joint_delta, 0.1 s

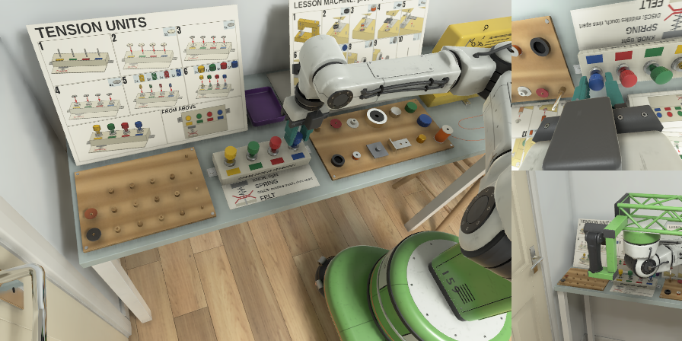R joints 138 85 -101 132 80 -85 -102, 397 -404 66, 0 0 -100, 99 11 0, 32. Torso joints 369. Base. Camera 722 42 704, -26 -49 -83, -95 30 12

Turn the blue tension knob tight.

R498518482501498525204500 T504 B500500500
